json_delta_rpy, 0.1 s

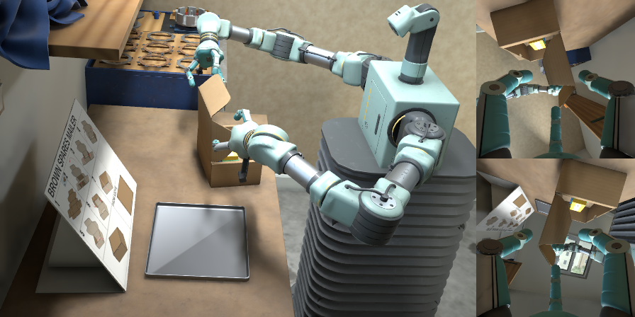R 569 -203 1051, -1 90 -43, -98 8 19, 82, tips 0 -49 146, 42 25 147, -42 25 147. L 504 131 1050, 25 -88 -41, 90 37 -23, 82, tips 0 49 147, 42 -24 147, -43 -25 147. Base. Camera 618 1448 1787, -8 -85 -52, -100 5 8

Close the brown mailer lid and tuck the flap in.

{"right": {"position": {"x": 8.2, "y": 3.8, "z": 1.8}, "rotation": {"roll": -0.6, "pitch": 1.2, "yaw": 0.0}, "grip": 0.57}, "left": {"position": {"x": 8.8, "y": -0.7, "z": 2.2}, "rotation": {"roll": 0.0, "pitch": 1.5, "yaw": -0.4}, "grip": 0.57}}
